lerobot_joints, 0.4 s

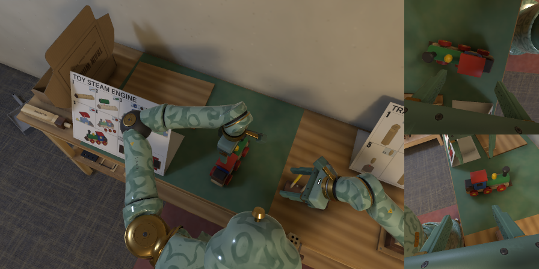R joints 95 41 -64 121 -100 79 -31, 425 -19 274, 2 70 -72, 100 -1 1, 70. L joints 105 45 -78 113 -128 127 -69, 466 188 213, 2 -1 -100, -100 6 -2, 84. Torso joints 241. Base. Camera 56 59 1131, 40 23 -89, 48 -88 -1
{"right_j1.pos": 95.0, "right_j2.pos": 40.5, "right_j3.pos": -64.4, "right_j4.pos": 121.4, "right_j5.pos": -100.0, "right_j6.pos": 78.9, "right_j7.pos": -31.0, "right_grip.pos": 63, "left_j1.pos": 105.3, "left_j2.pos": 45.0, "left_j3.pos": -78.1, "left_j4.pos": 113.3, "left_j5.pos": -128.0, "left_j6.pos": 126.7, "left_j7.pos": -68.9, "left_grip.pos": 77, "t1.pos": 240.7, "forward.pos": 0.0, "left.pos": 0.0, "turn_left.pos": 0.0}

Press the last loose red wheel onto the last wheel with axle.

{"right_j1.pos": 95.0, "right_j2.pos": 40.5, "right_j3.pos": -64.4, "right_j4.pos": 121.4, "right_j5.pos": -100.0, "right_j6.pos": 78.9, "right_j7.pos": -31.0, "right_grip.pos": 63, "left_j1.pos": 106.0, "left_j2.pos": 45.4, "left_j3.pos": -76.6, "left_j4.pos": 112.5, "left_j5.pos": -126.2, "left_j6.pos": 126.7, "left_j7.pos": -69.6, "left_grip.pos": 77, "t1.pos": 240.7, "forward.pos": 0.0, "left.pos": -0.1, "turn_left.pos": 0.0}
